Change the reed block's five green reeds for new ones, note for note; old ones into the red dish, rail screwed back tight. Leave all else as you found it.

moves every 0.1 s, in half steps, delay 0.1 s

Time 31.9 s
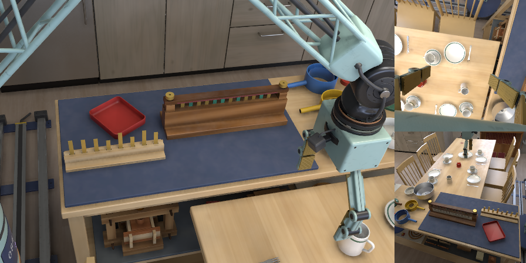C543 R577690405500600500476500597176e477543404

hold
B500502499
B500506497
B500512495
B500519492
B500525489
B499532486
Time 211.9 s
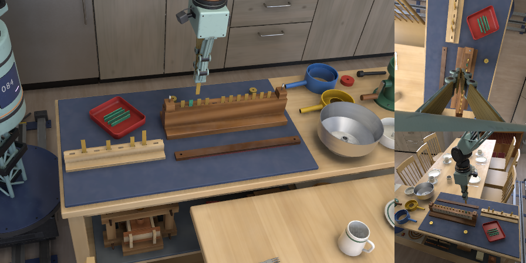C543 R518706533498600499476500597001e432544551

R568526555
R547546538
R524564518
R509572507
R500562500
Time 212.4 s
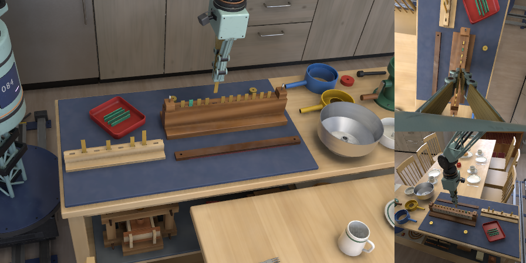C543 R529717542499600500475500597001e443554555

R500546498
R500520498
R500508500
hold
hold
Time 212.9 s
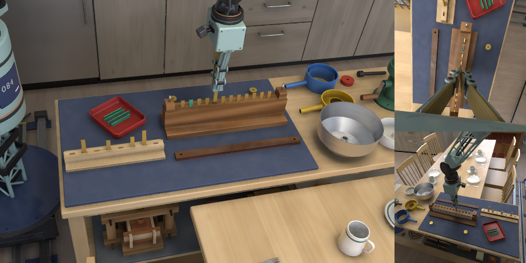C543 R529723541500600500476500597001e445556554

hold
R500504500
R500510500
R500512500
R500512500
R500510500
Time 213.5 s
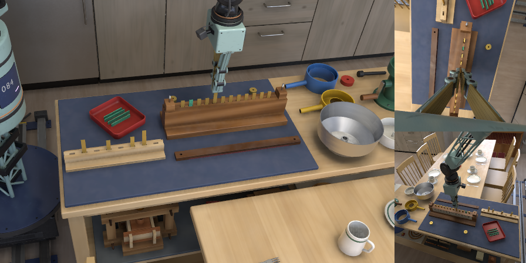C543 R529725541500600500476500597001e446557554

R500512500
R500510500
R500510500
R500510500
R500512500
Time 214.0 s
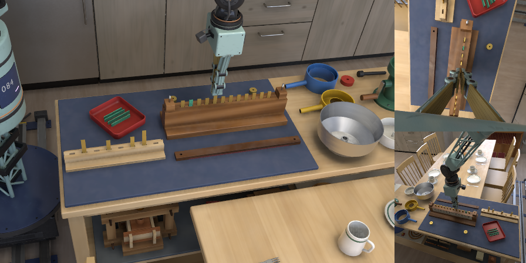C543 R529728541500600500476500597001e448559554

R500512500
R500512500
R500512500
R500512500
R500512500
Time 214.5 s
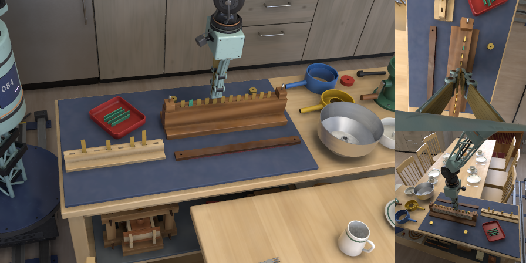C543 R529731541500600500476500597001e449560553

R500510500
R500510500
R500510500
R500512500
R500512500
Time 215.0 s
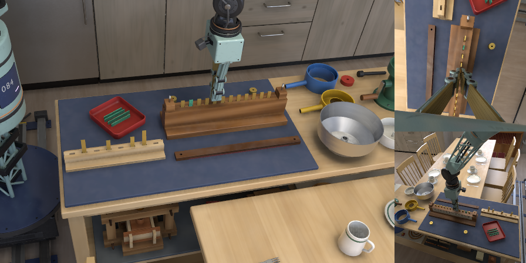C543 R529734541500600500476500597001e451562553

R500510500
R500510500
R500512500
R500512500
R500508500
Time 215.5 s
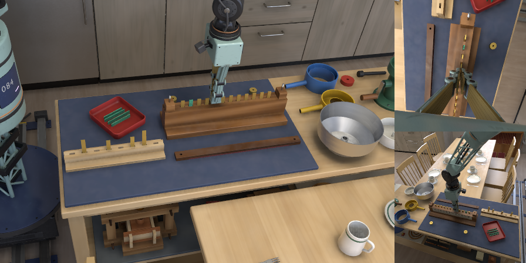C543 R529737541500600500476500597001e452564553

hold
hold
R500500500
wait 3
R500500500500500500512
hold
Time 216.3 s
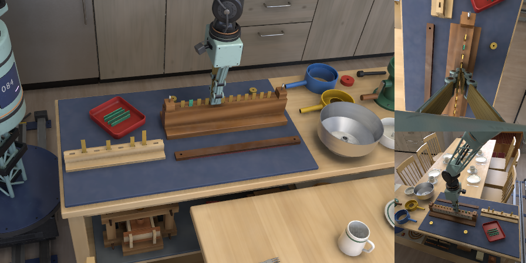C543 R529737541500600500476500597001e452563553

hold
hold
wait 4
R500480500
R498460500
R490448496
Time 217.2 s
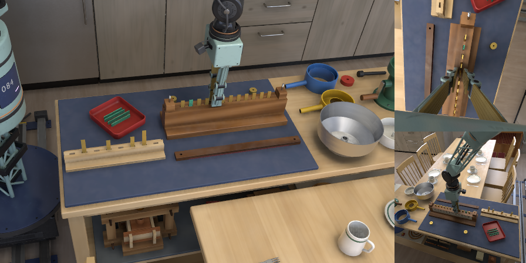C543 R529734541500600500476500597018e450561553

R481454495
R455472489
R432488483
R422500480
R430506481
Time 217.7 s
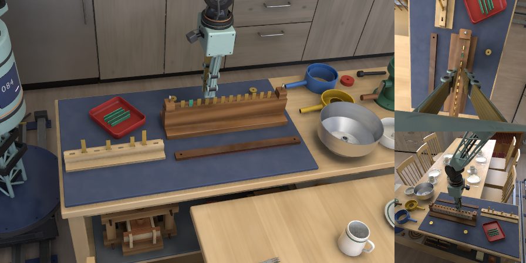C543 R518727539501600500475500597018e441552552

R449524488
R473542494
R490550498
R498542500
R500524500
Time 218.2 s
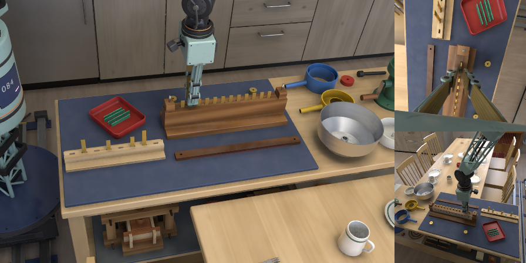C543 R509735536500600500476500597018e443554549

R502510500
hold
R502502500500500500482
R500500500
hold
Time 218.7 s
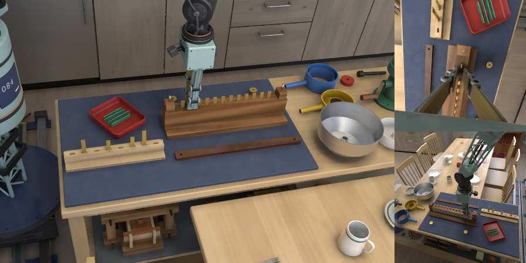C543 R509737536500600500476500597018e444555549

hold
hold
hold
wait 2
R500478500
R500454500
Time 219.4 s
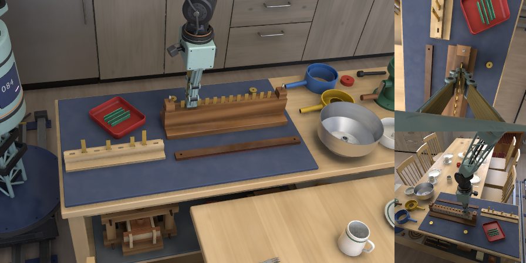C543 R509737536500600500476500597001e443554549

R500436500
R500432500
R498422500
R494412499
R486428500500498502500
